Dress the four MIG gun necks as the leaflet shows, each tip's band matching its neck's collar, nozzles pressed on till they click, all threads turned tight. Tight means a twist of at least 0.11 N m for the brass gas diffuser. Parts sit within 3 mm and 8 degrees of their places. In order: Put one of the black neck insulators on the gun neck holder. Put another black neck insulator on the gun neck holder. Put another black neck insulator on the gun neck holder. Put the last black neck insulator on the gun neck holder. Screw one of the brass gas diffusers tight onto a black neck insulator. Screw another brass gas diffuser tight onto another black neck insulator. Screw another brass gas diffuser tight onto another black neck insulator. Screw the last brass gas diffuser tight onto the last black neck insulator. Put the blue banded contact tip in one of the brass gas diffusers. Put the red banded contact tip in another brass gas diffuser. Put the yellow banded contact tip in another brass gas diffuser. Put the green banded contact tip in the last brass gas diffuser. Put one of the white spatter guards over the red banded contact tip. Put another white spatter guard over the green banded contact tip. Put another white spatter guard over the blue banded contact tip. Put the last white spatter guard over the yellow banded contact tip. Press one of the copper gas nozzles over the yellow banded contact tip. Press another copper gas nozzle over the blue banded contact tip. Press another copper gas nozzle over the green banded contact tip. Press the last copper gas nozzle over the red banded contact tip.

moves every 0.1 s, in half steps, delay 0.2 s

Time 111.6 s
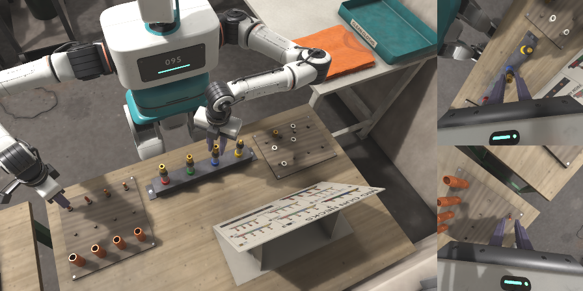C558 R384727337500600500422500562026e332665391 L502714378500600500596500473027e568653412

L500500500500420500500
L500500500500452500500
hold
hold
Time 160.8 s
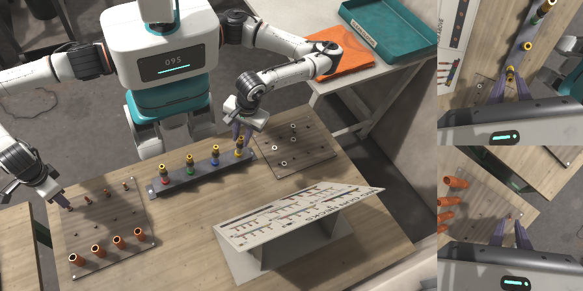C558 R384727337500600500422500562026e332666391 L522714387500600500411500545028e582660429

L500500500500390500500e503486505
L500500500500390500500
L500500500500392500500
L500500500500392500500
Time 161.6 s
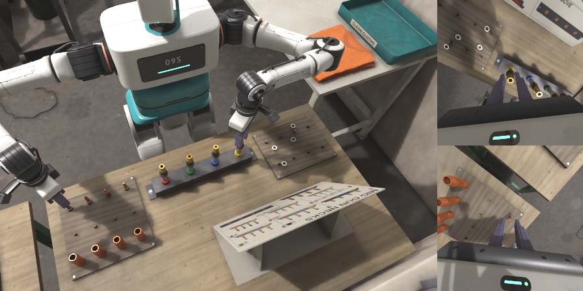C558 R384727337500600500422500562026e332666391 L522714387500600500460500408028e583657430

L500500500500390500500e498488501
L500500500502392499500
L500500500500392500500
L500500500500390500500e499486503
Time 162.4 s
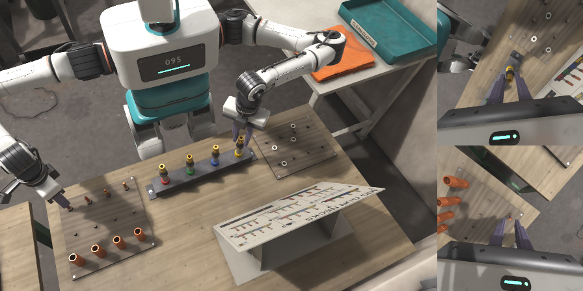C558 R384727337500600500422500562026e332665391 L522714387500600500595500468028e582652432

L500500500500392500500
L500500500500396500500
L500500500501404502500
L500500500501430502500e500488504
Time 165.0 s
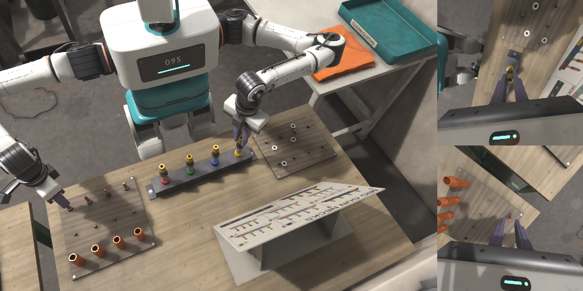C558 R384727337500600500422500562026e332666391 L522714387500600500572500430018e582653431

L503498501500602500500e500502500
L503498501500602500500
L503498501500602500500
L503498501500602500500
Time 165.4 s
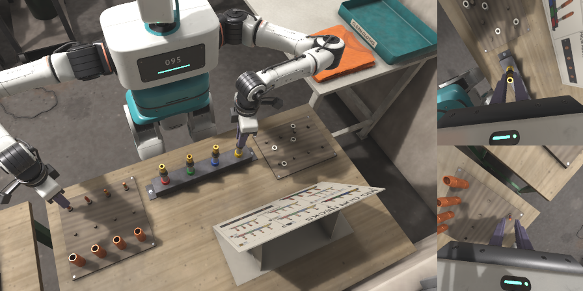C558 R384727337500600500422500562026e332666391 L522714387500600500504500400018e582655431

L503498501500602500500
L503498501500602500500e499506498
L503498501500602500500
L503498501500602500500
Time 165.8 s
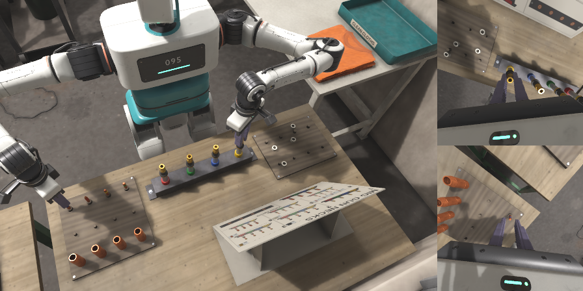C558 R384727337500600500422500562026e332666391 L522714387500600500433500426018e582658430

L503498501500602500500e500502500
L503498501500596500500
L503498501500588500500
L502498499500566500500
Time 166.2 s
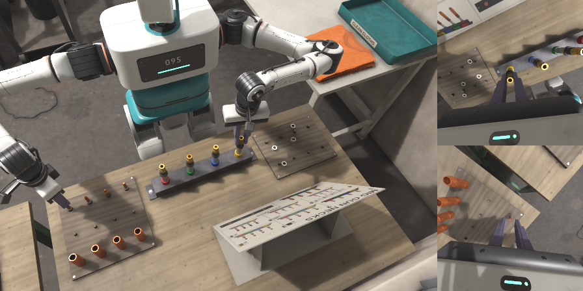C558 R384727337500600500422500562026e332665391 L522714387500600500400500493018e582659430

L502498499500532500500
hold
hold
L502498499500534500500
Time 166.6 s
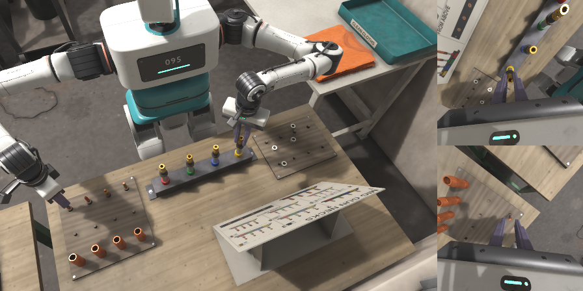C558 R384727337500600500422500562026e332665391 L522714387500600500408500539017e582660429

L502498499500564500500
L502498499500550500500
hold
hold
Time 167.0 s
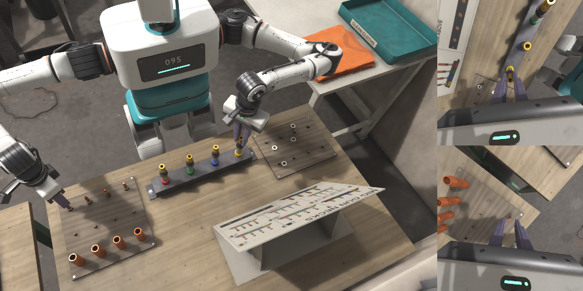C558 R384727337500600500422500562026e332665391 L522714387500600501419500559018e582661429

hold
L500498500498510501500
L500498500498516501510e503490505
L500498500500512500500
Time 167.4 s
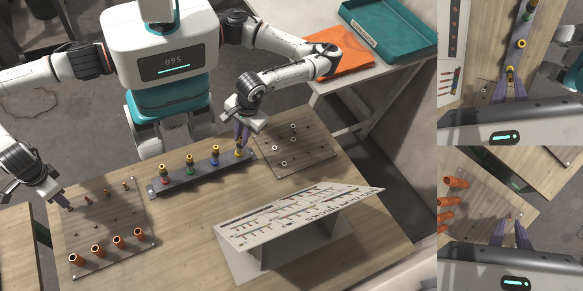C558 R384727337500600500422500562026e332665391 L522714387500600501424499566018e582662429

hold
hold
hold
L500500500
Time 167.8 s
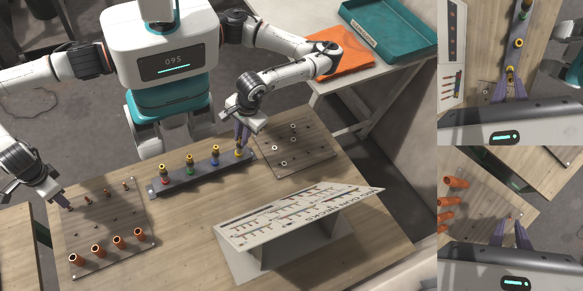C558 R384727337500600500422500562026e332665391 L522714387500600500429500571018e582660430

L500502500500496500500
L500502500500474500500
L500500500500452500500
L500500500500464500500
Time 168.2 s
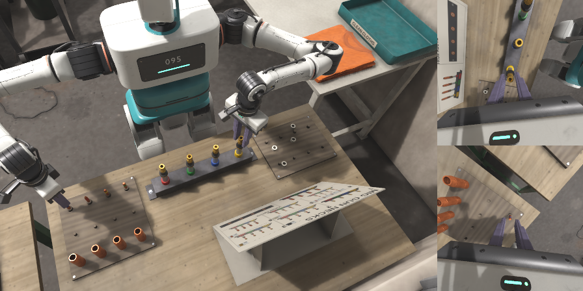C558 R384727337500600500422500562026e332665391 L522714387500600500429500570028e582660430

L500500500500486500500
hold
L500500500500500500472
hold
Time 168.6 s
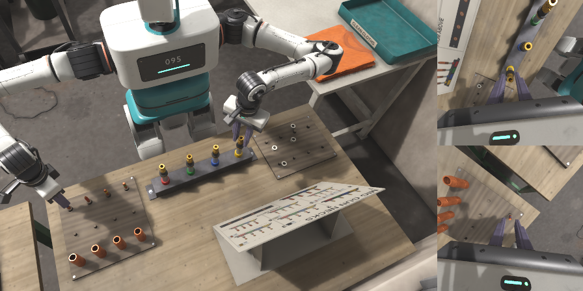C558 R384727337500600500422500562026e332665391 L522714387500600500414500551028e582660430

hold
hold
hold
hold
L502500499500506500500
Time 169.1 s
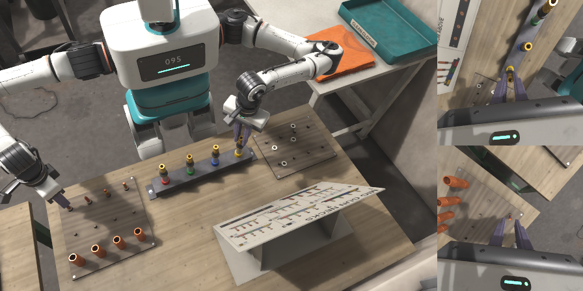C558 R384727337500600500422500562026e332665391 L522714387500600500414500551017e582660430

L502500499500528500500
L502500499499548498500
L500500500499540498500
L500500500500518500500
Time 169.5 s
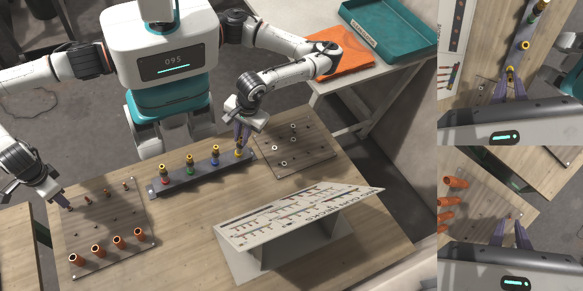C558 R384727337500600500422500562026e332665391 L522714387500600500421500561018e582661430

hold
hold
R500510500
R501520497
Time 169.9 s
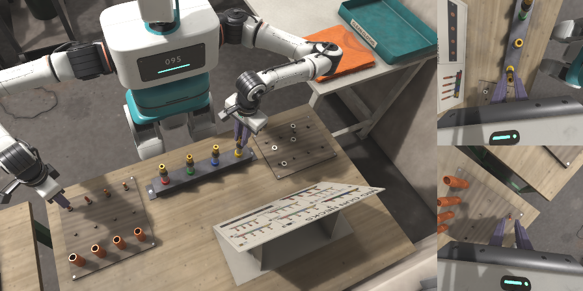C558 R384727337500600500422500562026e332665391 L522714387500600500429500571018e582661429

R499532498
R500538500
R500534500
R500528500
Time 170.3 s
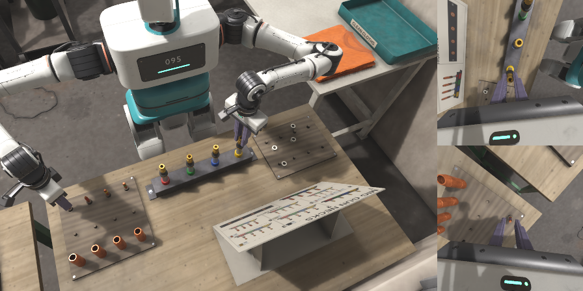C558 R384732337500600500422500562026e332665391 L522714387500600500429500571018e582661429

R500520500
R500512500
hold
hold
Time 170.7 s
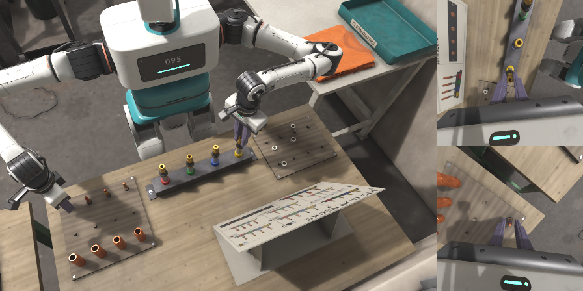C558 R384737337500600500422500562026e332665391 L522714387500600500429500571018e582661429

R500500500500500500474 L500500500500502500512
hold
hold
hold
hold
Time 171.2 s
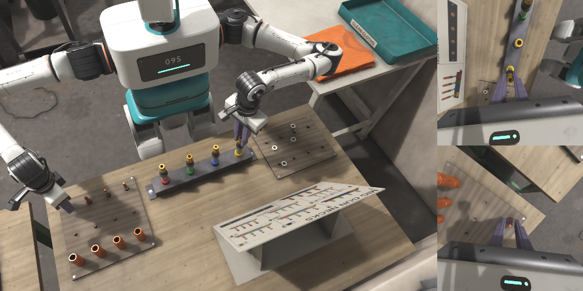C558 R384738336500600500422500562026e332665391 L522714387500600500429500571028e582661429

hold
hold
hold
R500486500 L500484500
R502468499 L500464500
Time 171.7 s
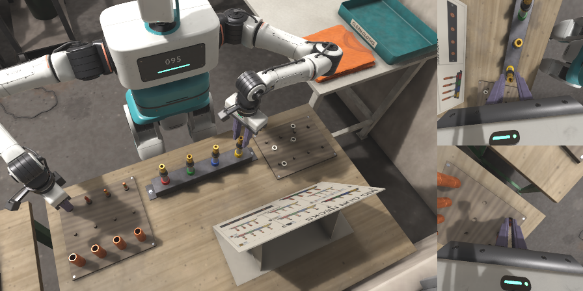C558 R384738336500600500422500562009e332665391 L522714387500600500430500571030e582661429

R505448502 L503444503500498500500
R511430506 L512438508500494500500
R527416510 L539468526500484500500
R545412517 L567508544500472500500e537508580
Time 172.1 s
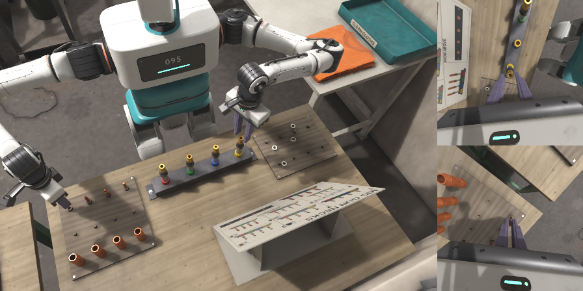C558 R385729337500600500422501562009e332665391 L522705388500600500429500570030e582658429

R566422525 L580536554500464500500e540520601
R582438530 L577544553500462500500e532524604
R592456532 L575548549502462499500e524520604
R597470534 L576548551502462499500
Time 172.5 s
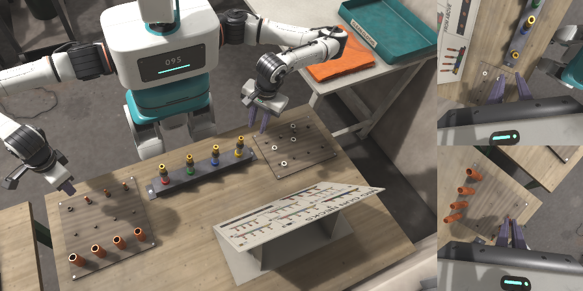C558 R396712341500600499422500562009e335659385 L536707397500600499415500553030e588658444

R600476535 L576546551500460500500
R601476537 L576546551500460500500
R601478537 L576548551502462499500
R601478537 L575548549502462499500
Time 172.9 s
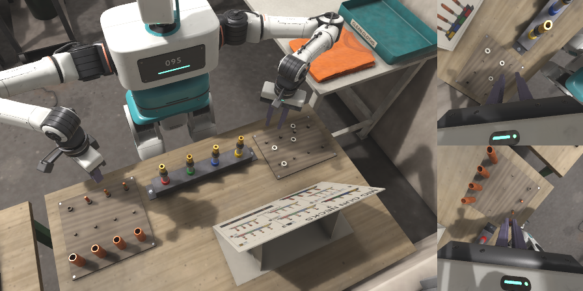C558 R418705348499600500422500562009e345647373 L553718408500600500403500526030e592663468

R601478537e585442461 L570544547499462498500
R600476535e591444467 L564540543499462498500
R600476535e593452473 L551536534500462500500
R602478535e596458480 L535530523500464500500
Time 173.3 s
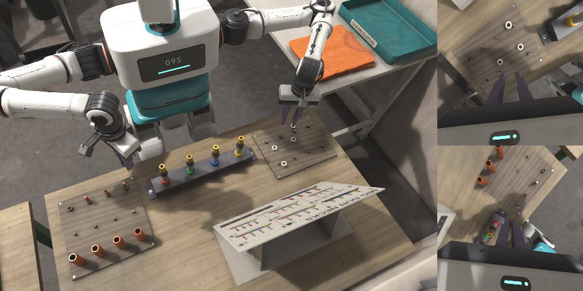C558 R440700356499600500422500562009e363635363 L569728418500600500400500497030e589664489

R602478535e600462487 L521522512499472498500
R600476535e601466495 L510516507499482498500
R600476535 L503510501500490500500
R600476535 L500506500
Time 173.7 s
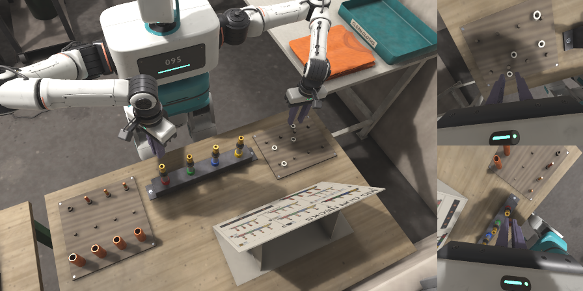C558 R462695364499600500422500562009e385624358 L576734423500600500404500473030e586663497

R601478537
R599482538
R595492533 L500498500500500500500
R584502530
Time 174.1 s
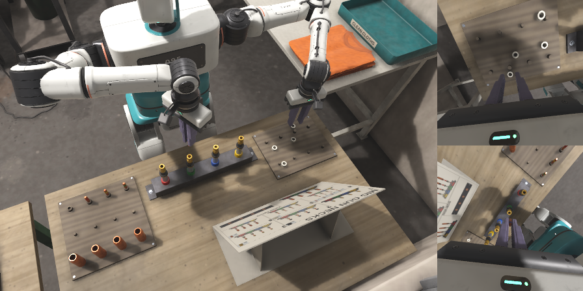C558 R484690372499600500422500562009e408619359 L576735423500600500404500470030e586663497

R563518522 L499500498
R539528513499498498500
R518528505
R504520500
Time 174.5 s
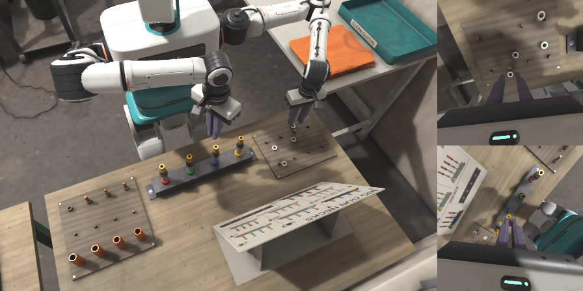C558 R500692378500600500422500562009e426619363 L576735423500600500404500470030e586664497

R500512500
R498506501
hold
R499500498
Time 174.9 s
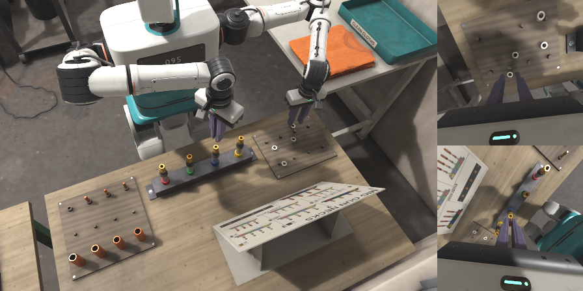C558 R502695378500600500421500562009e428621363 L576735423500600500404500470030e586664497

hold
hold
hold
R499512498
R497524497
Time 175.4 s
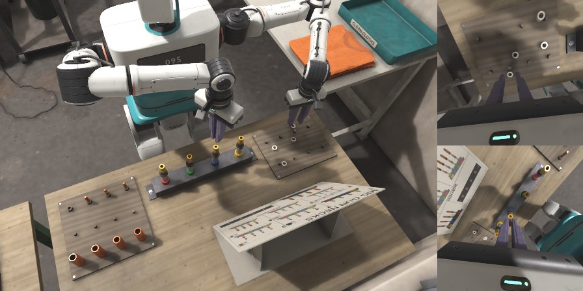C558 R502696378500600500421500562009e428621363 L576735423500600500404500470030e586664497

R497528499
R499528498
R500524500
R500518500
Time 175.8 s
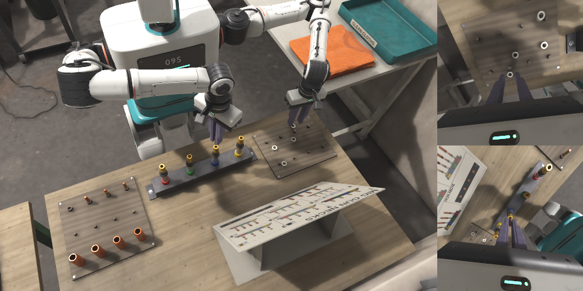C558 R501700378500600500421500562009e428622362 L576735423500600500404500470030e586664497

R500514500
R500516500
R500514500
R500508500
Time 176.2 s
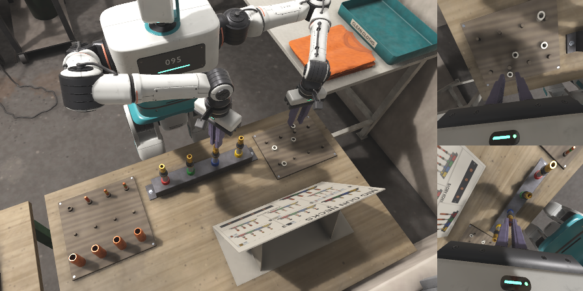C558 R501704378500600500421500562009e429624361 L576735423500600500404500470030e586664497

R500504500
hold
hold
R500504500500500500515
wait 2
L500500500
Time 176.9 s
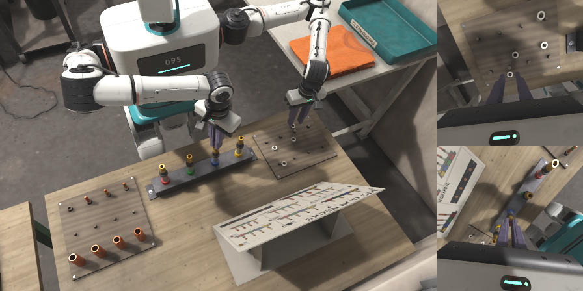C558 R501706378500600499421501562009e429625361 L576735423500600500404500470030e586663497

hold
hold
R500490500
R500474500
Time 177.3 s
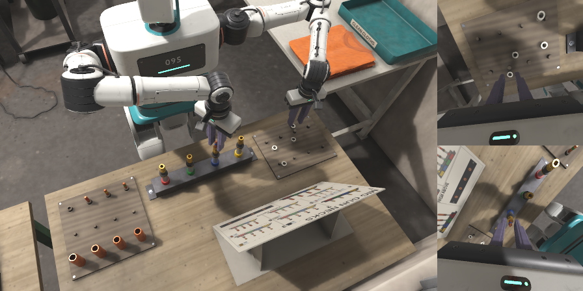C558 R501706378500600500421500562024e429625361 L576735423500600500404500470030e586664497

R497454497
R489434496
R465438490503500501503
R432464476
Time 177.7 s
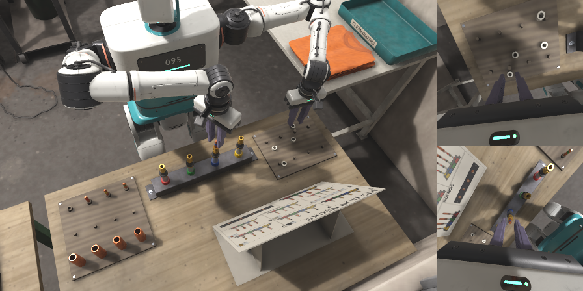C558 R501699377500600500421501562024e428623362 L576735423500600500404500470030e586664497

R408496468500500500500
R400518465
R401532466
R403536466
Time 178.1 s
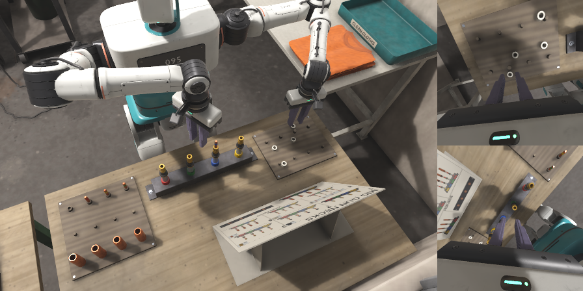C558 R485693372501600500421501562027e414620359 L576735423500600500404500470030e586663497

R403536466e403522494
R401534466
R401534466
R401534466
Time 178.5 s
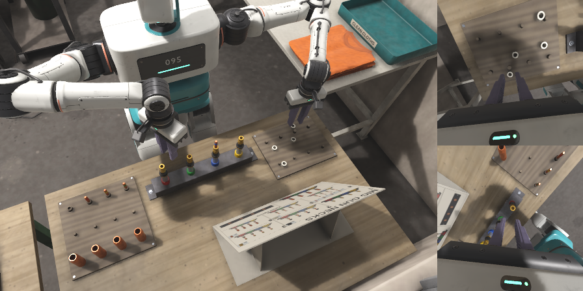C558 R463701365501600500421501562027e391624356 L576735423500600500404500470030e586663497

R403534466
R403534466
R403534466
R401534466e414550544
